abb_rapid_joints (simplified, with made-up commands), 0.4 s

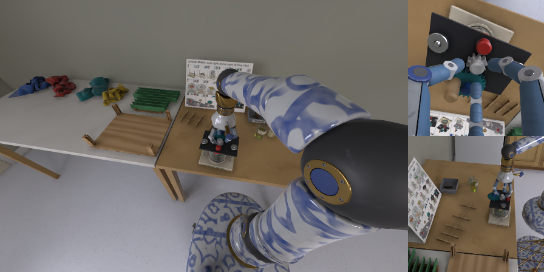R joints 13 -1 34 111 1 69 -52, 386 129 171, 0 1 -100, 29 96 1, 37, tips 0 -27 146, 23 14 147, -23 13 147. Torso joints 406. Base. Camera 16 160 625, 63 7 -77, 11 -99 0
MoveAbsJ [13.1,-0.5,34.3,111.2,0.6,68.9,-52.1], v10, fine, tool0;
g_MoveTo 37.5;
Set_thumb [0.0,-26.6,146.4];
Set_index [23.3,13.7,146.6];
Set_middle [-23.0,13.4,146.7];
Set_torso [405.9];
Set_base [0.0,0.0,0.0];

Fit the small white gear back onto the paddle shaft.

MoveAbsJ [12.7,-8.9,32.9,107.9,5.2,79.5,-54.1], v200, fine, tool0;
g_MoveTo 70.0;
Set_thumb [0.0,-43.5,146.4];
Set_index [37.1,21.7,146.6];
Set_middle [-37.1,21.6,146.7];
Set_base [-0.2,0.1,0.0];
